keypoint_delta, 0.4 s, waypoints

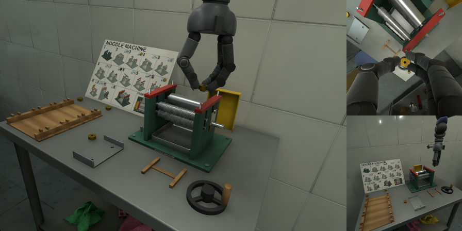R 87 141 523, -1 100 1, 99 1 14, 13, tips 0 -20 176, 15 12 178, -15 19 177. Camera 1193, 4 42 91, 100 -8 0

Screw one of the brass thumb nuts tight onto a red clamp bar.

R503533499514500500489499496t500507497i500495498m500494498
